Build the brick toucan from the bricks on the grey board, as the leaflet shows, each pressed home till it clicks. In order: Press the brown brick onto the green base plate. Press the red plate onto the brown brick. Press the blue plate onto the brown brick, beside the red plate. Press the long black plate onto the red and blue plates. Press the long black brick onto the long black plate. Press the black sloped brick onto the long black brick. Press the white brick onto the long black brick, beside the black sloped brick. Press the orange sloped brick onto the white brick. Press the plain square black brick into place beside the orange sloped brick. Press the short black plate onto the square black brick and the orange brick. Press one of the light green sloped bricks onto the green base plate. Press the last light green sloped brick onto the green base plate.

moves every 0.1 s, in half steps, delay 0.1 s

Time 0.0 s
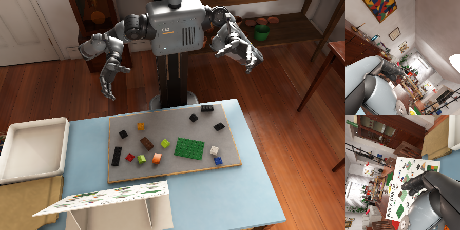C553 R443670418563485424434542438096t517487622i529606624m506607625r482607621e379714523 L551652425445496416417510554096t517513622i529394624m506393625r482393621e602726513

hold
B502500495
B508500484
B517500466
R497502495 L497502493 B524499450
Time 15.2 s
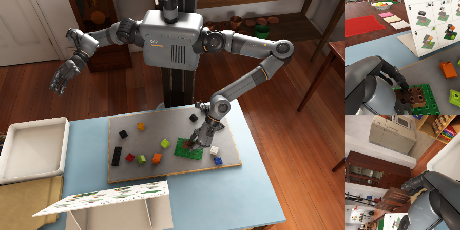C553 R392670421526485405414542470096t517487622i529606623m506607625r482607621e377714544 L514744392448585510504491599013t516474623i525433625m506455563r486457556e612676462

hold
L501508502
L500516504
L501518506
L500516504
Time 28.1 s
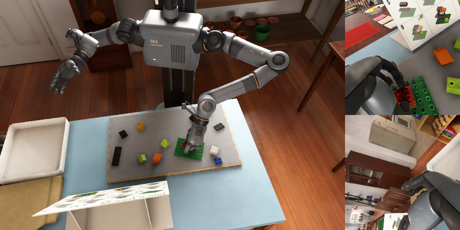C553 R392670421526485405414542470096t517487622i529606623m506607625r482607621e377714544 L509749392470595507510496599014t518476608i526434609m506455567r487459560e607683452

L500520500t501490496i499511495m500500497r500499497
L500522500t501489496i499513495
L502524499t501487495i499514493
Lt502485495i499516493m500500499r500500499
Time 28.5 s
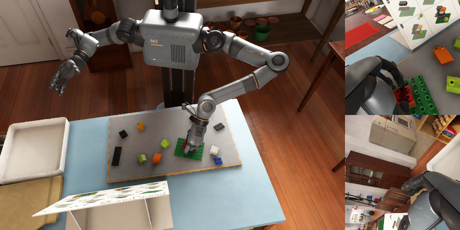C553 R392669422526485405414542470096t517487622i529606623m506607625r482607621e377714544 L509750393470595507510496599014t517476607i526434609m506455565r486457557e606684452

Lt502484495i499517492
hold
hold
L502512499t500492498i499509497
L502504499t500500499i500501500
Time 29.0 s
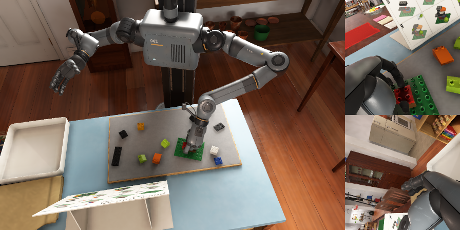C553 R392670422526485405414542470096t517487622i529606623m506607625r482607621e377714544 L509750393470595506510496599014t518475607i526434609m506455564r486457557e606684452

L500502500t500501500i500499500
Lt500502500i500498500
Lt500503500i500497500
Lt500504500i500496500
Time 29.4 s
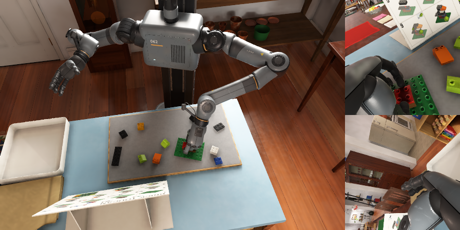C553 R392670421526485405414542470096t517487622i529606623m506607625r482607621e377714544 L509750393470595507510495599016t517477607i526433609m506455564r486457557e606684452

Lt500506500i501492500m500501504r500501504
Lt500504500m500501507r500502506
Lm500501508r500502507
Li500499500m500500506r500501505
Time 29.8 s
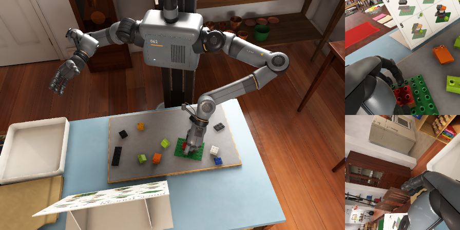C553 R392670421526485405414542470096t517487622i529606623m506607625r482607621e377714544 L509750393470595507510495599025t517483607i527425609m506457569r487459561e606684452

L502494499m500500504r500500504
L504488498500502500500
L509484496500508500500m500500502r500500502
L516482492500512500500
